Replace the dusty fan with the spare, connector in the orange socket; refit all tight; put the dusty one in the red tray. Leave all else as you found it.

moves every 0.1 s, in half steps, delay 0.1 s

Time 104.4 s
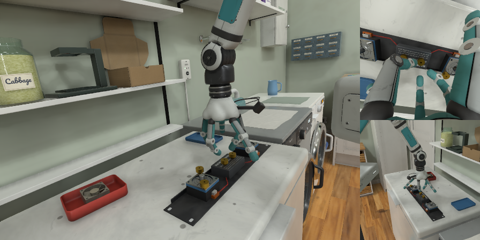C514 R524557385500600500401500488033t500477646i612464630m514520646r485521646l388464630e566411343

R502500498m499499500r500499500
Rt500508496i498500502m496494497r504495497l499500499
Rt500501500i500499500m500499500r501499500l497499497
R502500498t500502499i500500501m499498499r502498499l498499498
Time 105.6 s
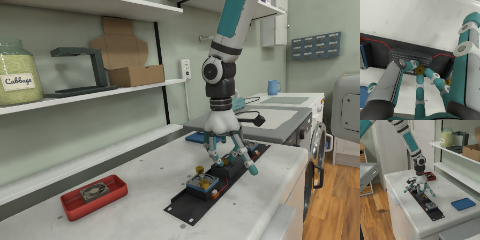C514 R524565384500600500401500489020t500482647i610464631m511514647r489515647l389464631e562415346

R504498498500500500500t500507496i500500499m496495496r503495497l500500499
Rt500511493i497501502m494491493r506492494l503501503
Rt500513492i495501504m493490493r507491494l506502505
R502494500i495501504r507491494l506502505
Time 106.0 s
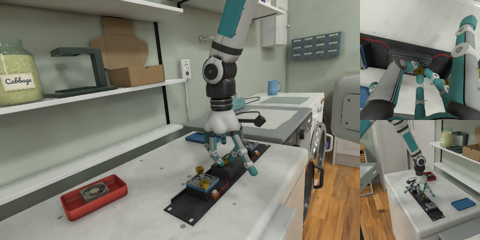C514 R524565384500600500401500489016t500485646i606466635m509513646r490514646l392465634e562415346

R502484500i497501502m493490494l506502504
R502470500t500512493i498501502l505502504
R504454502t500513493r508491494l504501503
R511454511500488500500m493489493r508490493l505501503
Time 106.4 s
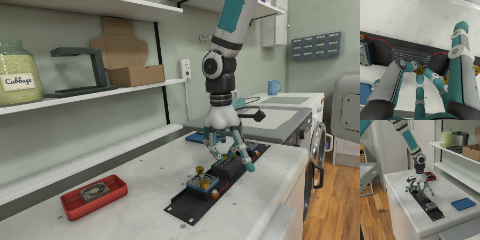C514 R524561384500600500401500489016t500485645i600468640m509513646r490514646l399467639e564413345

R523470532500462500500l501500501
R535488549500440500500i499500500
R540496556500430500500t500513492i499500501l501501501
R540498556500426500500i498501501l501501501
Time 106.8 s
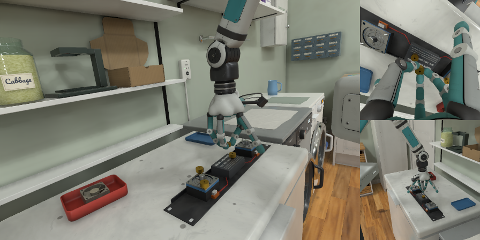C514 R530556392500600500410500457016t500485645i599468640m509513646r490514645l400467640e569411345

R540498556500424500500i496501502m492490493r508491494l500500499
R542498558502424500500i497501502
R542498558502424500500i496501502
R542498558502424500500
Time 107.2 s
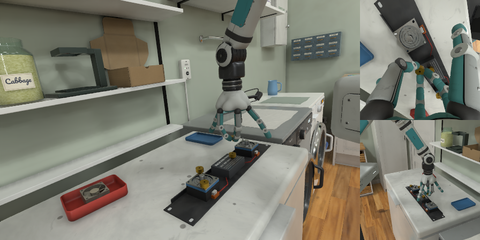C514 R538556405500600499448499414016t500485645i596469642m509513646r490514646l404469642e573413351

R542498560502424500500
R540500556502426500500i498501501m492489493r508490493
R538502552500432500500i497501501
R530508541500446500500
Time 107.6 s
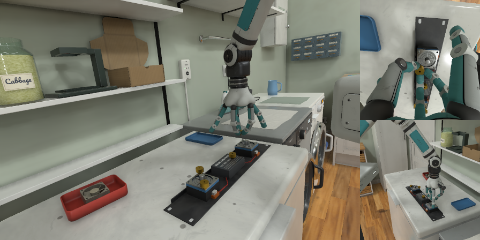C514 R547556419500600500503500400016t500485645i593470644m509513646r490514646l405469643e577416358

R518516522502472500500
R507518505502492500500i498501501
R504508500
hold
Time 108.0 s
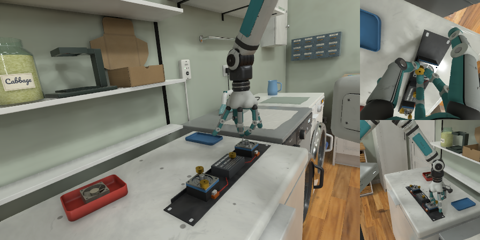C514 R550559423500600500522500402016t500485645i590471645m509513646r490514646l405469643e578419362

hold
R502504498
R502510498
R504512500
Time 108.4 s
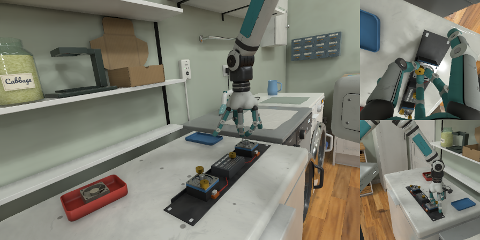C514 R550560423500600500521500402016t500485645i589471645m509513646r490514646l405469643e578420363

R504512500
R502512498
R502508498
R502504498
